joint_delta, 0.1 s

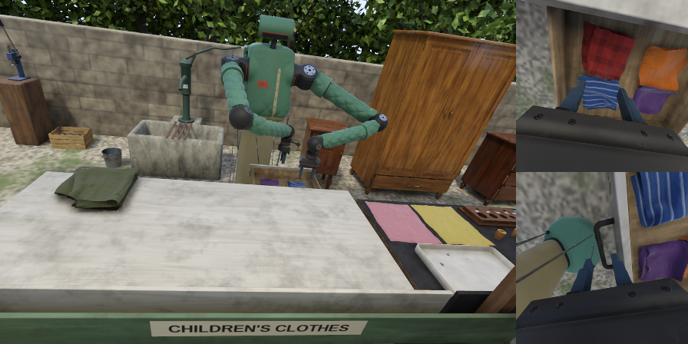R joints 77 -3 -125 127 55 -74 49, 269 148 787, 3 0 -100, 100 1 3, 33. L joints 50 61 -83 130 56 -78 65, 511 245 816, 4 -4 -100, -9 -100 4, 58. Torso joints 762. Base. Camera 1838 -256 1565, -86 14 -48, 9 99 12

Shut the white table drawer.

R493499493492492504498500 L511514507515517490479507 B500500500
